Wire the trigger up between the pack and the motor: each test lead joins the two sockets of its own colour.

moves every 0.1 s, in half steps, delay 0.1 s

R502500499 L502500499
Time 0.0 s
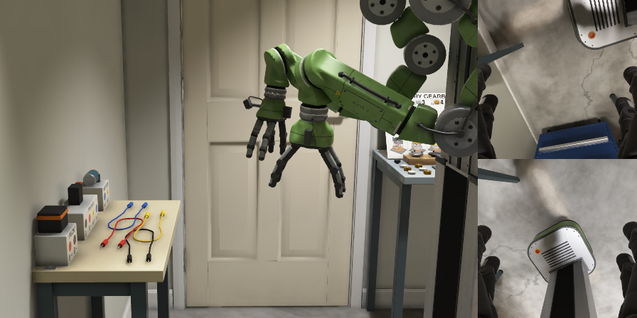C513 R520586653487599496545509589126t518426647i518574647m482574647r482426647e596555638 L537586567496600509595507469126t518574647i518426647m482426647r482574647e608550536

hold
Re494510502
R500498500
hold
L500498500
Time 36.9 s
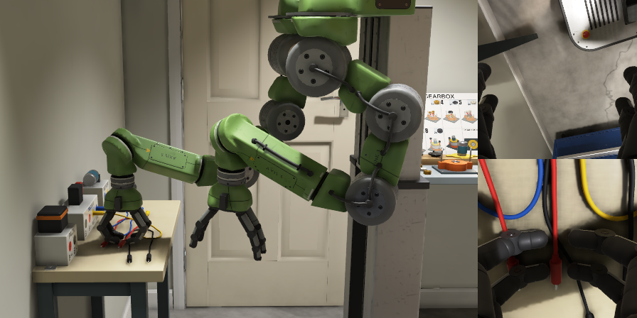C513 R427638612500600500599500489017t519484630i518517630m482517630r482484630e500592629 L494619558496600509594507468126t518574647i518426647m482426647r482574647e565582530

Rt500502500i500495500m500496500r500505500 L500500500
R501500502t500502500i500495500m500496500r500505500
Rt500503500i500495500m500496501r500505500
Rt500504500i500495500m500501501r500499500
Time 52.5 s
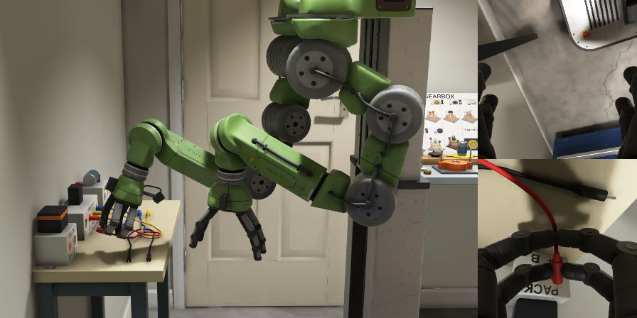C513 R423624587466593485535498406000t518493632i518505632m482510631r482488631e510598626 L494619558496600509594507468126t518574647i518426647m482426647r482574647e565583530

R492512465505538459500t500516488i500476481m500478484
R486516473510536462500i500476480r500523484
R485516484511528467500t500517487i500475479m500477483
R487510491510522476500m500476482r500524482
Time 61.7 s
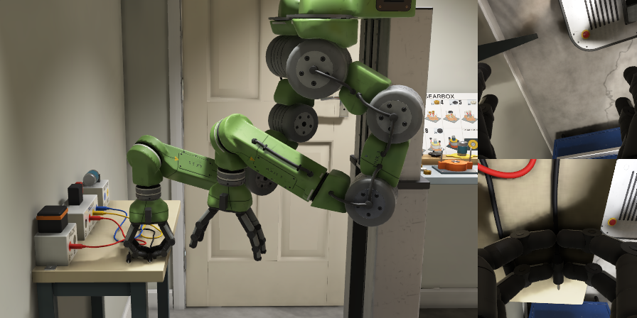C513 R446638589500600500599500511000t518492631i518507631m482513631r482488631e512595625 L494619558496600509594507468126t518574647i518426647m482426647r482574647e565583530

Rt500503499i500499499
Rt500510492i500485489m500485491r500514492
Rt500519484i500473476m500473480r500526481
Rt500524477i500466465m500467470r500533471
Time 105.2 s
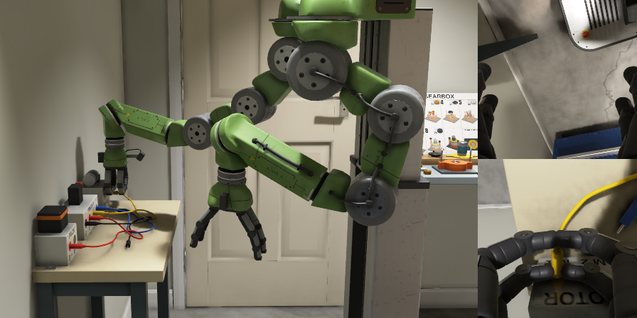C513 R407630695501600500501500400000t518495630i518504630m482510631r482489631e476574664 L494619559496600509594507468126t518574647i518426647m482426647r482574647e565583530

hold
R491494498500500508500
R491496498501500512500
R491494498
R489494499
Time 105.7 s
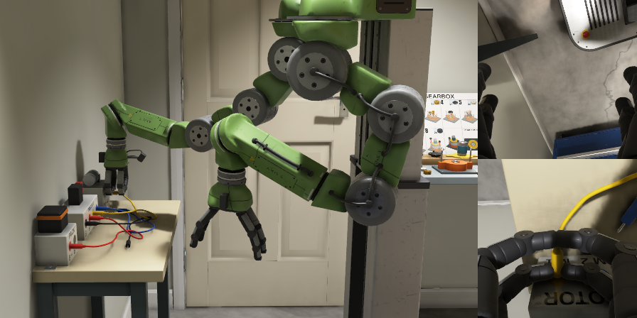C513 R406630695497600500501500400000t518495630i518504630m482510631r482489631e478576663 L494619559496600509594507468126t518574647i518426647m482426647r482574647e565583530

R487494498
hold
hold
R487492498
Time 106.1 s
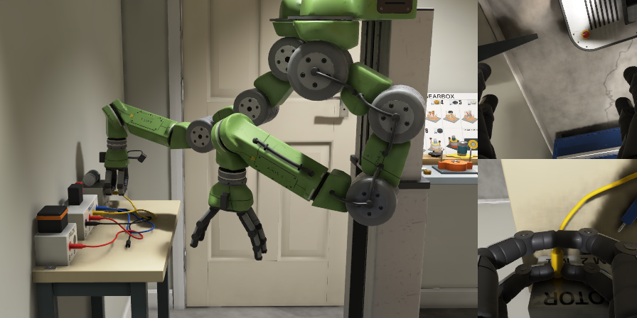C513 R406630694496600500500500400000t518495630i518504630m482510631r482489631e478576663 L494619559496600509594507468126t518574647i518426647m482426647r482574647e565583530

R485490498500500500500
R483490499
R483492499
hold
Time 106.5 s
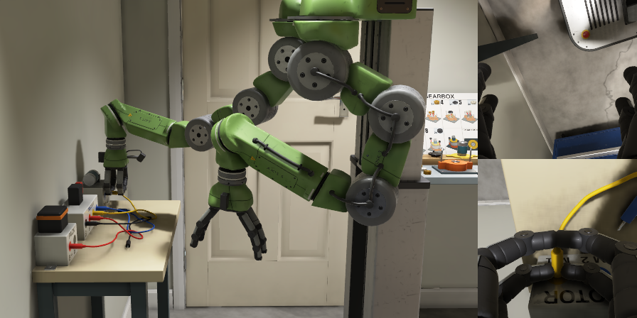C513 R406630695497600499500499400000t518495630i518504630m482510631r482489631e477575663 L494619559496600509594507468126t518574647i518426647m482426647r482574647e565583530

hold
hold
R495492497
R503494497
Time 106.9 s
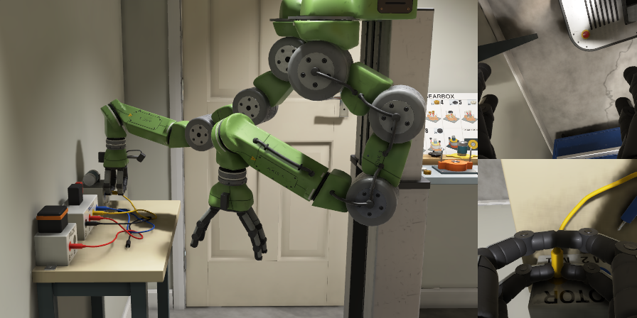C513 R406630694497600499500500400000t518495630i518504630m482510631r482489631e477575663 L494619559496600509594507468126t518574647i518426647m482426647r482574647e565583530

hold
R503494497
hold
hold
Ri500468470m500469471r500531471
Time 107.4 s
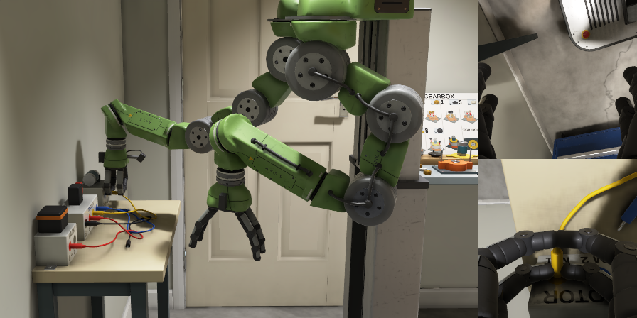C513 R406630694497600500500500400000t518495630i518504630m482510631r482489631e478576663 L493619559496600509595507468126t518574647i518426647m482426647r482574647e565583530

Rt500515487i500476479m500476479r500525479
Rt500501497i500495494m500491493r500509493
R503496497t500490501i500510500m500505499r500496499
Rt500489502i500513502m500507500r500494500
R503498497500500500500i500515503m500507500r500494500
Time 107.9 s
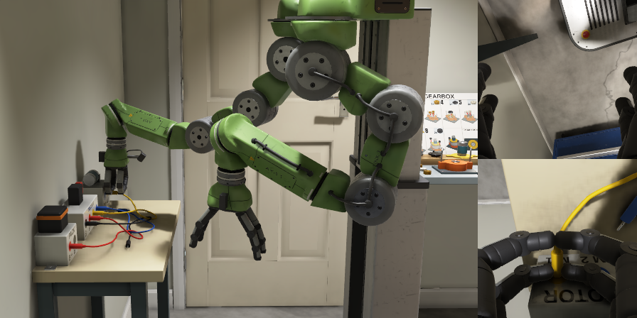C513 R406629694497600500500500400003t518489630i518508628m482512630r482488630e478576663 L494619559496600509594507468126t518574647i518426647m482426647r482574647e565583530

R514498498501500498500i500507502m500504501
R527498500t500499500i500502500m500501500r500499500
R534500501501498496500i500499500
R531498499
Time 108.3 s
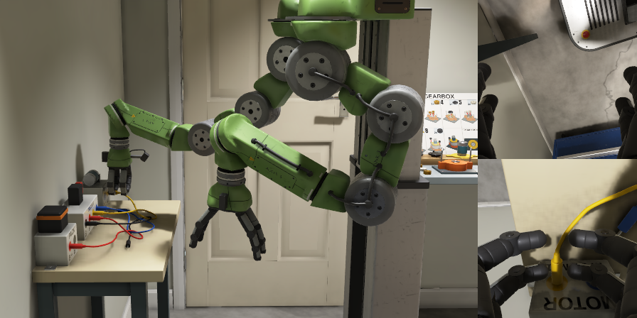C513 R410629694498600500501500400019t518483631i518518631m482517630r482483630e480578663 L494619559496600509594507468126t518574647i518426647m482426647r482574647e565583530

R521498500
hold
R502498499499500498500
Rt500503500i500497500m500497500r500503500
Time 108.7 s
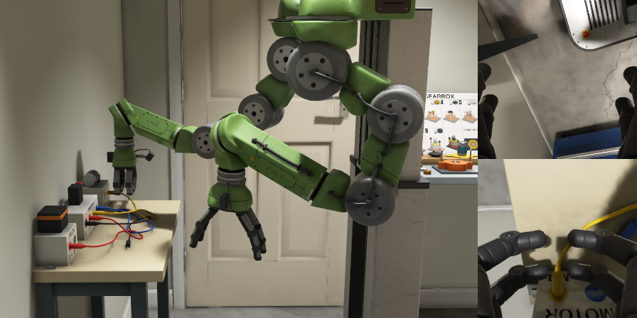C513 R413629695499600500501500400018t518483631i518517631m482517630r482483630e482580662 L494619559496600509594507468126t518574647i518426647m482426647r482574647e565583530

Rt500505500i500495500m500495500r500505500
R501500498i500495500r500505500
Rt500504500i500495500m500495500r500505500
Rt500503500i500495500m500495500r500505500
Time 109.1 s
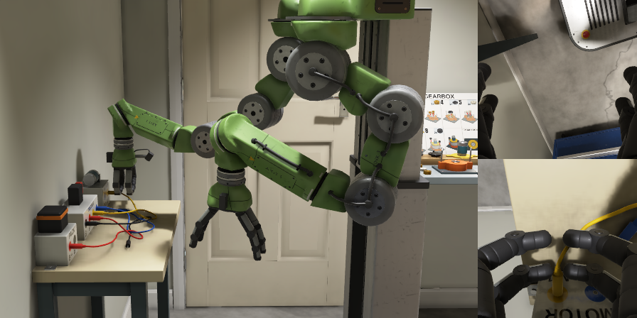C513 R413629695500600500501500400009t518488631i518513631m482513630r482487630e482579662 L494619559496600509594507468126t518574647i518426647m482426647r482574647e565583530

Rt500503500i500495500m500495500r500505500
Rt500504500i500495500m500495500r500505500
Rt500504500i500495500m500499500r500499500
Rt500504500i500495500m500500499
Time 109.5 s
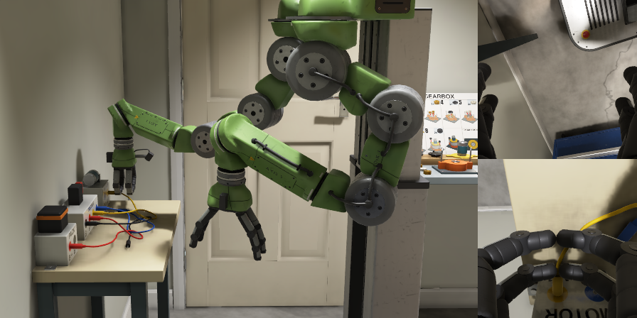C513 R413629694500600500501500400000t518492631i518507631m482509631r482491631e482579662 L494619559496600509594507468126t518574647i518426647m482426647r482574647e565583530

Rt500505499i500494499m500500499r500499499
R502498499t500505499
R502496499t500506499
Rt500503497i500494496m500497498r500504498
Rt500504496i500495495m500496498
Rt500503497i500493496
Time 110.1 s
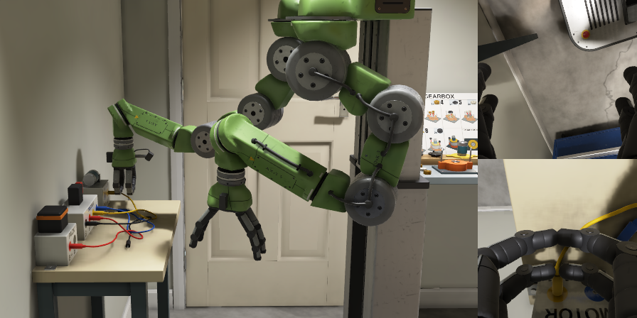C513 R413629694500600500501500400000t518494632i518506633m482509630r482491630e482579662 L494619559496600509594507468126t518574647i518426647m482426647r482574647e565583530

hold
Rt500503498i500494497
hold
Rt500502498
Ri500495497
R491498498
R480498497t500502498
R474496497i500496497
R470494498t500502498r500504499
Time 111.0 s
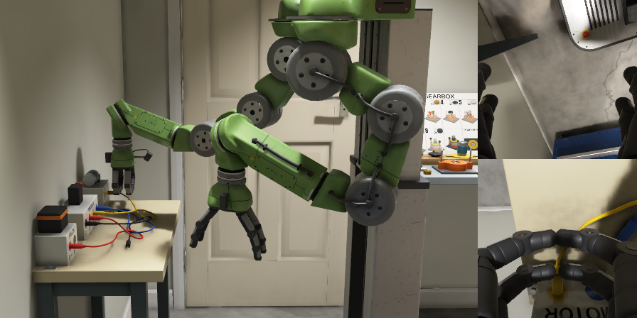C513 R412630694500600500501500400000t518493632i518505632m482508630r482490630e481578663 L494619559496600509594507468126t518574647i518426647m482426647r482574647e565583530

Rt500502498m500496499
hold
R485496498
R496496499i500497498
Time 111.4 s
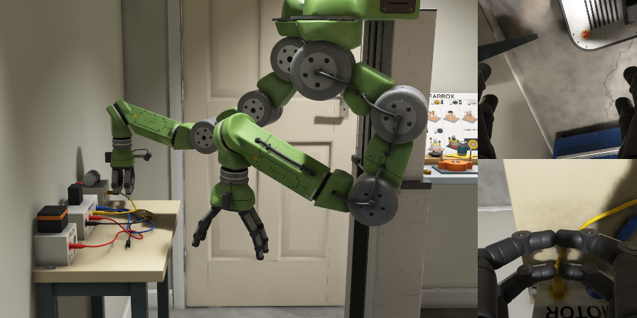C513 R412630695500600500501500400000t518493631i518505631m482509630r482491630e480577663 L495619559495600509594507468126t518574647i518426647m482426647r482574647e565583530

R502496499
R503498497t500502498
R501498498
Rt500501499i500497498
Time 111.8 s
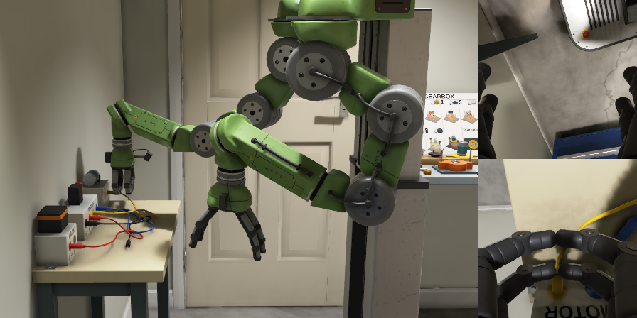C513 R412629694500600500501500400000t518493631i518505631m482508631r482490631e481579662 L493619559496600509595507468126t518574647i518426647m482426647r482574647e565583530

R499498498
Ri500498498
R499498498
hold
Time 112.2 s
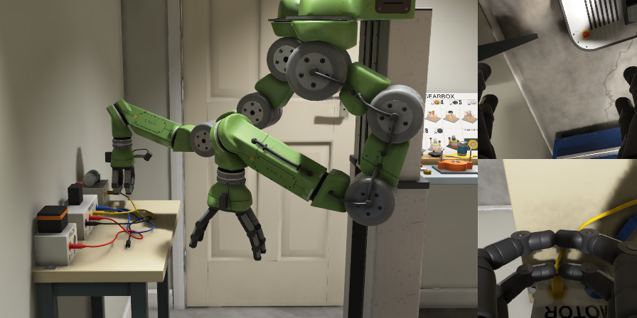C513 R412629694500600500501500400000t518492630i518505631m482508631r482490631e481578662 L494619559496600509595507468126t518574647i518426647m482426647r482574647e565583530

Rt500501499r500504498
R501498498t500497500i500502500m500500499r500501499
Rt500490500i500511500m500506499r500495499
Rt500486501i500516501m500510500r500492500
R501496498t500490500r500491500
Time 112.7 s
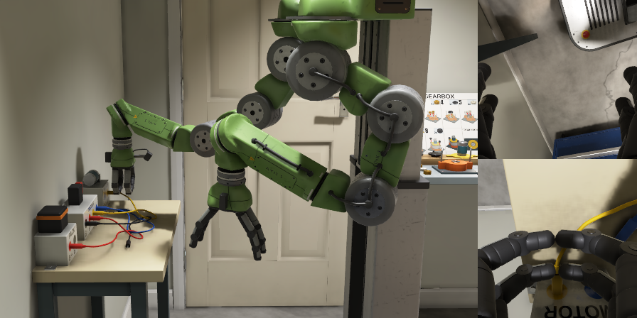C513 R412629694500600500501500400004t518488630i518508630m482509630r482489631e481578662 L494619559496600509594507468126t518574647i518426647m482426647r482574647e565583530

Rt500496500i500507500
R504492499i500502500r500498500
R506482498t500501500m500501500
R510470497501502502500m500501500
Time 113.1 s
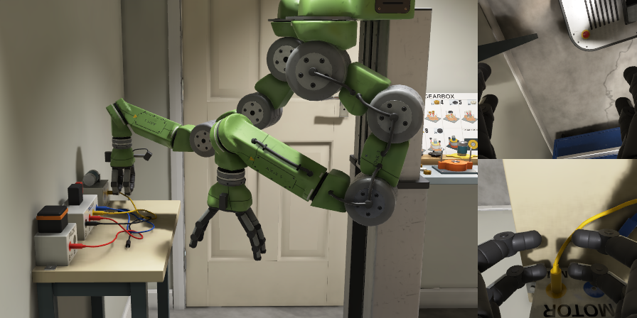C513 R412629694500600500502500400026t518479631i518521631m482518631r482481631e481578662 L494619559496600509594507468126t518574647i518426647m482426647r482574647e565583530

R517460489503510512500i500499500
R526456476507518523500
R526464453508524535500r500499500
R522474435506528542500t500501500
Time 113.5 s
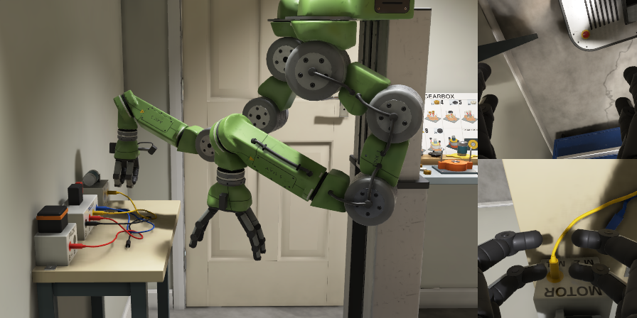C513 R414622693494600502496502400025t518480631i518520631m482519631r482482631e487583659 L493619559496600509594507468126t518574647i518426647m482426647r482574647e565583530

R514490427504530543500i500499500
R505502432501530539500
R499508446499524534500
R497510461498516528500
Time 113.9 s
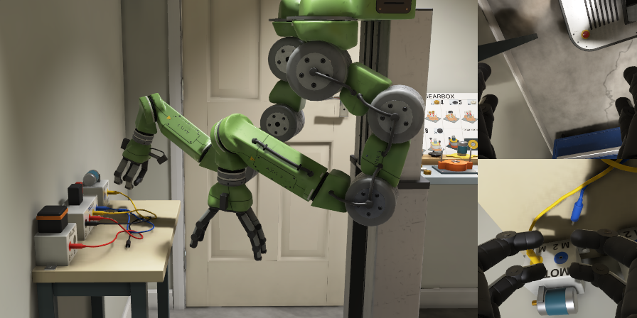C513 R417618678463592512472502404023t518481631i518519631m482519631r482481631e504596648 L494619558496600509594507468126t518574647i518426647m482426647r482574647e565583530

R500508479498508515500
hold
hold
hold
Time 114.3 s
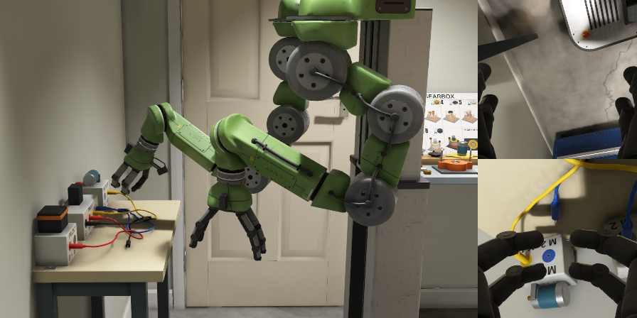C513 R416619673453587515465497406023t518481630i518519631m482519631r482481631e511599645 L494619559496600509594507468126t518574647i518426647m482426647r482574647e565583530

hold
R488514501494504485500
R475532505487510470500
R467542508484512459500
R469548509482514453500
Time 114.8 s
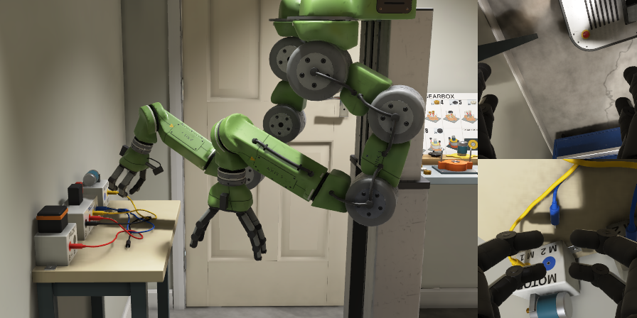C513 R415622674460591513463497407023t518481630i518519631m482519631r482481631e504597647 L494619558496600509594507468126t518574647i518426647m482426647r482574647e565583530

R475544507482514453500
R483538505484512461500
R494530502491506478500
R504522499
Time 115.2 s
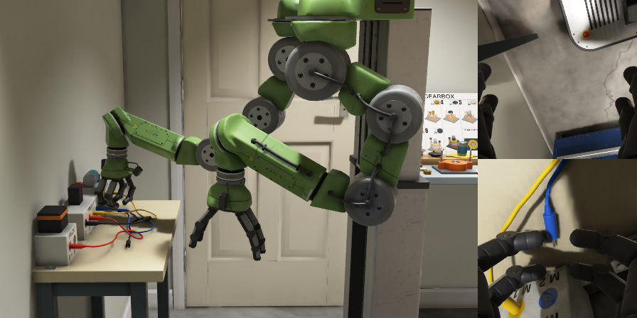C513 R408634675496600501452499412023t518481630i518519631m482519631r482481631e484585653 L493619559496600509594507468126t518574647i518426647m482426647r482574647e565583530

R507514496500500500500
R507508496
R515504494
R524500491
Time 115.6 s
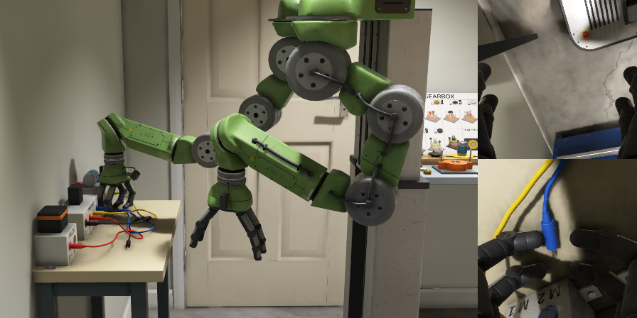C513 R409637675500600500451500413023t518481631i518519631m482519631r482481631e483584653 L494619559496600509594507468126t518574647i518426647m482426647r482574647e565583530

R528498490
R530498487
R530498487
R526500488t500503500i500497500m500497500r500503500
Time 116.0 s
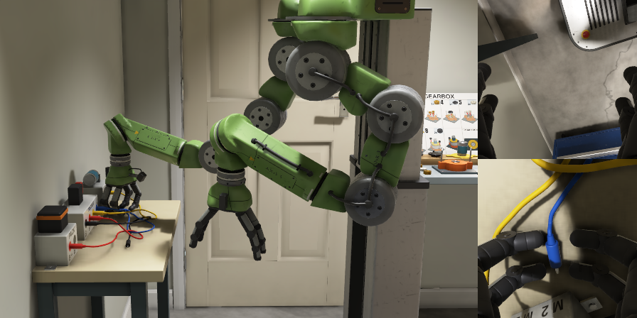C513 R414638673499600500451500413023t518481630i518519631m482519631r482481631e488588651 L494619559496600509594507468126t518574647i518426647m482426647r482574647e565583530

R517502493t500505500i500495500m500495500r500505500
R508502498i500495500m500495500r500505500
R502502499t500503500i500495500m500495500r500505500
Rt500503500i500495500m500495500r500505500
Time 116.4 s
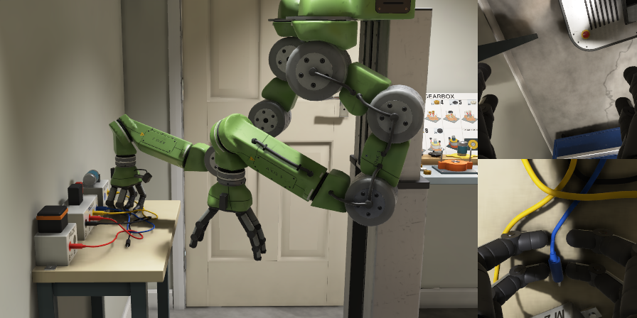C513 R418638671499600500451500413014t518485630i518515631m482515631r482485631e491590650 L494619559496600509594507468126t518574647i518426647m482426647r482574647e565583530

Rt500503500i500495500m500495500r500505500
Rt500503500i500495500m500500499r500500499
Rt500504500i500495500m500500499r500499499
Rt500504500i500495500
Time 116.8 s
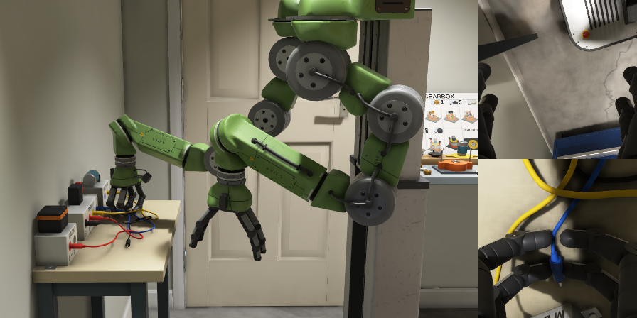C513 R418638671499600500451500413006t518488631i518510631m482512632r482487631e491590650 L494619559496600509594507468126t518574647i518426647m482426647r482574647e565583530

Rt500504500i500495500
Rt500504500i500495500
Rt500504500i500494499
Rt500500499i500497498r500501500
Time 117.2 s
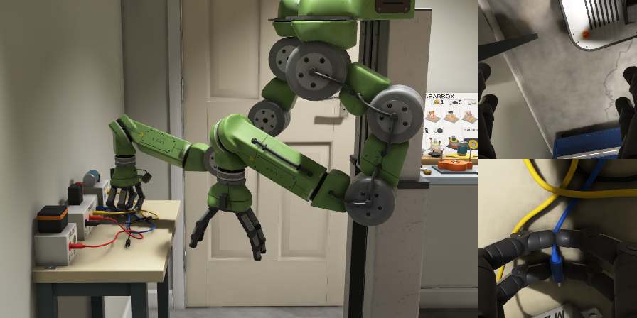C513 R418638671500600500451500413000t518492631i518506632m482512631r482486631e491590650 L494619559496600509594507468126t518574647i518426647m482426647r482574647e565583530

Rt500509492i500484488m500485491r500515492
Rt500518485i500473475m500473480r500526481
Rt500524479i500467465m500468472r500532472
Rr500531474
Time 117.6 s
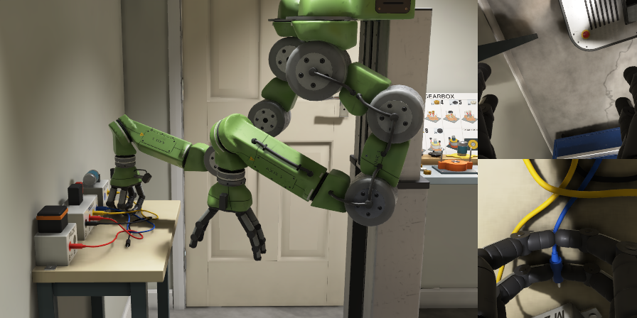C513 R418638671500600500451500413000t518492631i518505632m482510630r482489629e491590650 L494619559496600509594507468126t518574647i518426647m482426647r482574647e565583530

Ri500466465
Rm500469474
hold
hold
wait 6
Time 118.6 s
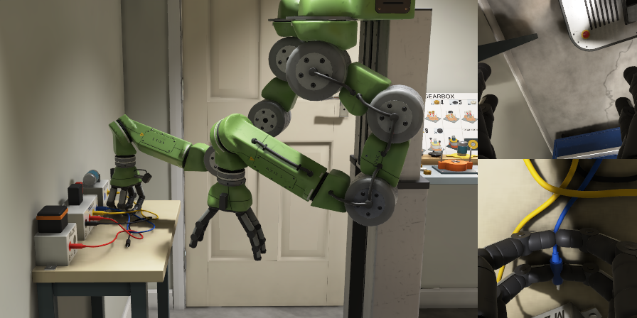C513 R418638671500600500451500413000t518492631i518505632m482509629r482489629e491590650 L494619559496600509594507468126t518574647i518426647m482426647r482574647e565583530

hold
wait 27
R502490499
R501478502502498501500
R505458511510484505500
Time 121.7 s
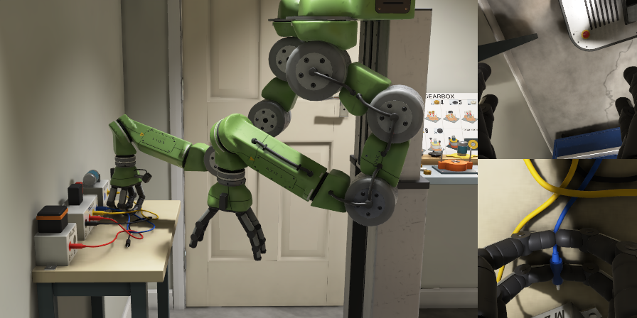C513 R418637671500600500451500413000t518492631i518505632m482509629r482489629e491590650 L494619559496600509594507468126t518574647i518426647m482426647r482574647e565583530

R511444524517468509500
R512452542524456503500
R510472555527452494500
R497498547523458487500
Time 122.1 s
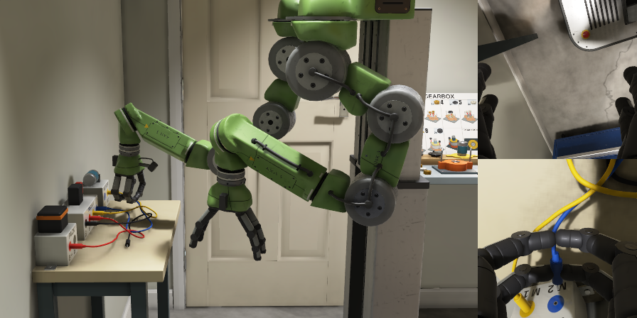C513 R419628677494599511470509405000t518492631i518505632m482509629r482489629e493589650 L494619559496600509594507468126t518574647i518426647m482426647r482574647e565583530

R483514526518468484500
R484512509512482490500
hold
hold
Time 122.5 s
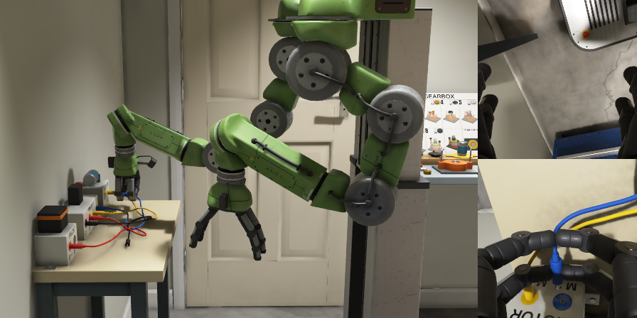C513 R417629684499597523495523403000t518492631i518505632m482509629r482489629e490587650 L493619559496600509594507468126t518574647i518426647m482426647r482574647e565583530

R504498499
hold
hold
hold
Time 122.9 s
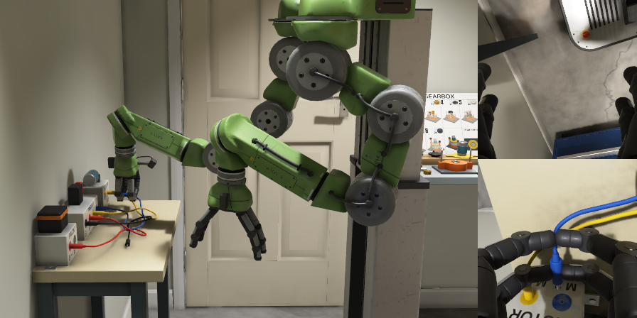C513 R417629684499597524495524403000t518492631i518505632m482509629r482489629e490587650 L494619559496600509594507468126t518574647i518426647m482426647r482574647e565583530

hold
hold
hold
hold
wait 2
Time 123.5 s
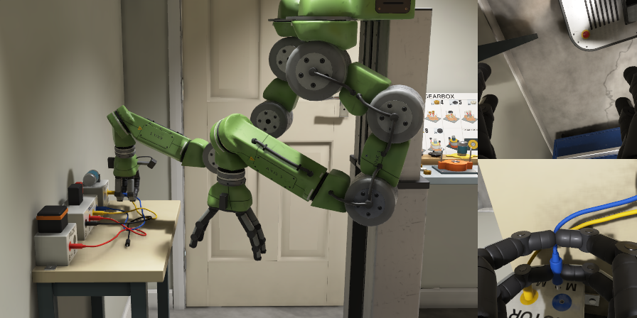C513 R417629684499597524495524403000t518493631i518505632m482509629r482489629e490587650 L494619559496600509594507468126t518574647i518426647m482426647r482574647e565583530

hold
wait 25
R494500500499496498500
R485502498499494498500
R480502497
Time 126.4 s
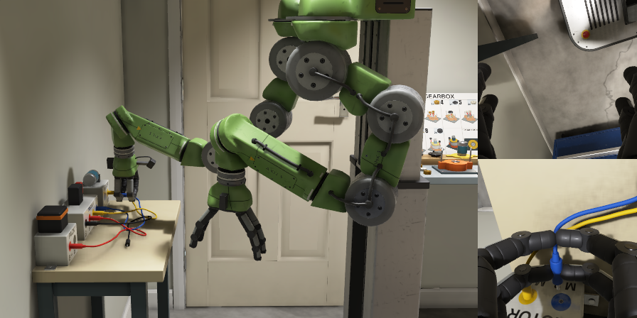C513 R416630684499597523497523403000t518493631i518505632m482509629r482489629e489587650 L494619559496600509594507468126t518574647i518426647m482426647r482574647e565583530

R479500498500498500500
R481498499
R485498500
R485498500
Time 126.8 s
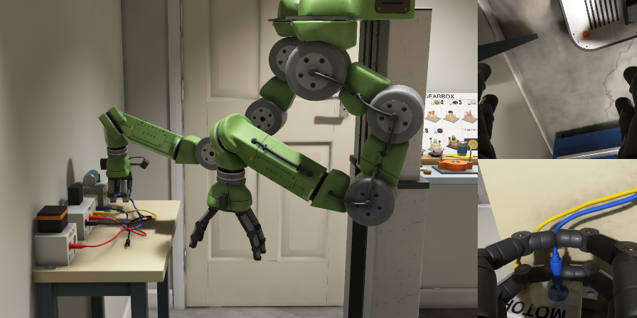C513 R412630684500597523499523403000t518493631i518505632m482509629r482489629e485585650 L494619559496600509594507468126t518574647i518426647m482426647r482574647e565583530

R485498498
R491498498
R496496499
hold
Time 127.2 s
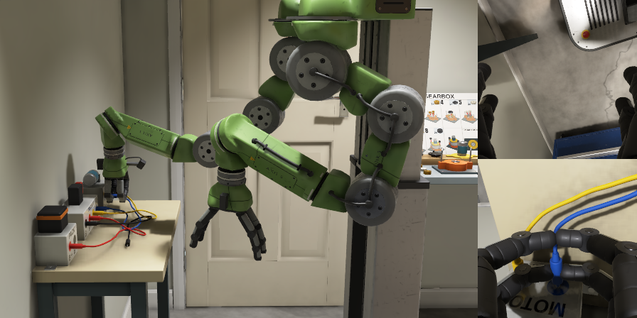C513 R409630684499597523499523403000t518493631i518505632m482509629r482489629e483583651 L494619559496600509594507468126t518574647i518426647m482426647r482574647e565583530

hold
hold
R489496499
R477498499
